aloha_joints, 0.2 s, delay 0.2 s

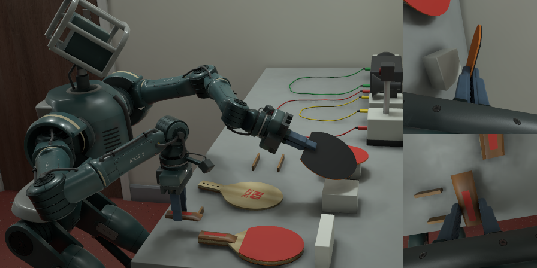R joints 92 64 -75 113 97 -105 47, 404 -292 51, 0 0 -100, 4 -100 0, 30. L joints 104 -7 -101 58 -135 67 -30, 690 -72 144, 91 6 -42, 41 -36 84, 2. Torso joints 174. Base. Camera 871 -1484 723, -30 89 -35, 95 29 -7
[1.823, -0.115, -1.770, 1.016, -2.364, 1.175, -0.526, 0.02, 1.604, 1.122, -1.311, 1.971, 1.699, -1.829, 0.827, 0.27, 0.174, 0.000, 0.000, 0.000]

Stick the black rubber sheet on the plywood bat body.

[2.024, 0.099, -1.891, 1.428, -2.247, 1.225, -1.108, 0.00, 1.605, 1.110, -1.312, 1.974, 1.697, -1.832, 0.846, 0.00, 0.174, 0.000, 0.000, 0.000]
